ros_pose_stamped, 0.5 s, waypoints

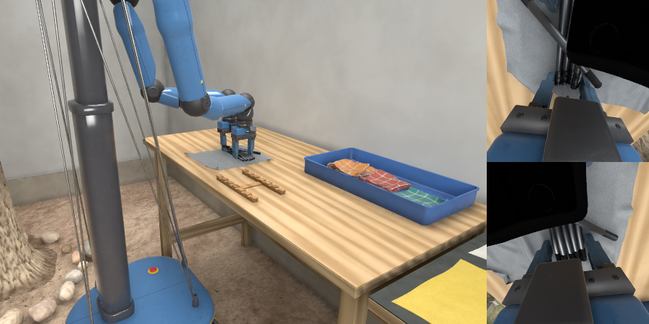R 458 -17 18, 1 6 -100, 100 0 1, 65. L 460 94 17, 0 -6 -100, -100 1 0, 50. Base. Camera -331 -1233 478, 52 79 -32, 84 -54 1
right_pose: {position: {x: 0.4584, y: -0.0173, z: 0.0182}, orientation: {x: -0.708, y: -0.706, z: -0.026, w: 0.018}}
right_gripper: {position: 0.0647}
left_pose: {position: {x: 0.4598, y: 0.0940, z: 0.0166}, orientation: {x: 0.704, y: -0.709, z: 0.022, w: 0.022}}
left_gripper: {position: 0.0496}
base: {forward: 0.0000, left: 0.0000, turn_left: 0.000}

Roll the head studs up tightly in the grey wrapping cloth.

right_pose: {position: {x: 0.4597, y: -0.0170, z: 0.0164}, orientation: {x: -0.707, y: -0.706, z: -0.020, w: 0.021}}
left_pose: {position: {x: 0.4610, y: 0.0937, z: 0.0165}, orientation: {x: 0.704, y: -0.709, z: 0.023, w: 0.023}}
left_gripper: {position: 0.0482}
base: {forward: 0.0002, left: 0.0000, turn_left: 0.000}
